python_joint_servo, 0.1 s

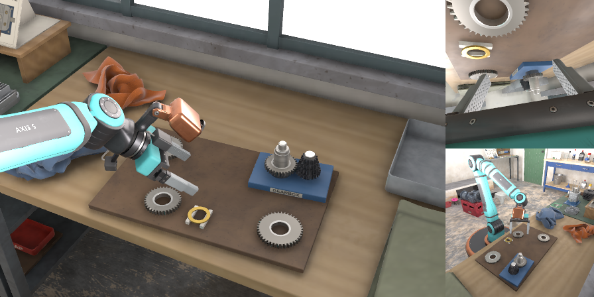R joints 9 -21 135 -52 45 81, 490 -194 881, 38 -62 -68, 85 52 0, 99. Camera -295 -567 1642, 73 27 -63, 35 -94 -1
arm.servo_j([0.158, -0.373, 2.351, -0.903, 0.787, 1.406])
arm.gripper.move(0.099)

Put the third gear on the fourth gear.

arm.servo_j([0.037, -0.445, 2.406, -0.887, 0.892, 1.473])
